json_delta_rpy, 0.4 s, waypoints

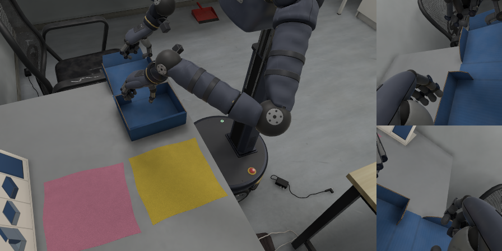R 451 -62 965, 4 4 -100, 99 -11 3, 22, tips 16 21 106, 17 72 108, 6 44 75, -10 40 66, -21 39 60. L 482 117 951, 0 -3 -100, -70 72 -2, 51, tips 15 -14 124, 21 -80 125, 4 -80 125, -13 -80 121, -28 -81 109. Base. Camera 621 798 1633, -27 -58 -77, -93 36 6

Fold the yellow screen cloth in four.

{"right": {"position": {"x": 16.4, "y": 106.2, "z": 6.1}, "rotation": {"roll": 0.7, "pitch": 0.1, "yaw": -11.3}, "thumb": {"thumb_x": -0.1, "thumb_y": -0.1, "thumb_z": 0.5}, "index": {"index_x": -0.1, "index_y": -0.1, "index_z": 0.0}, "middle": {"middle_x": 0.0, "middle_y": 0.0, "middle_z": 0.7}, "ring": {"ring_x": -0.1, "ring_y": 0.0, "ring_z": 0.1}, "little": {"little_x": 0.2, "little_y": 0.0, "little_z": 0.1}}, "left": {"position": {"x": 74.5, "y": 142.1, "z": 18.3}, "rotation": {"roll": -1.7, "pitch": 1.0, "yaw": 17.6}, "thumb": {"thumb_x": 0.1, "thumb_y": -0.1, "thumb_z": 0.0}, "index": {"index_x": 0.0, "index_y": 0.1, "index_z": 0.0}, "middle": {"middle_x": 0.0, "middle_y": 0.2, "middle_z": 0.0}, "ring": {"ring_x": 0.0, "ring_y": -0.2, "ring_z": 0.0}, "little": {"little_x": 0.1, "little_y": -0.2, "little_z": 0.0}}}
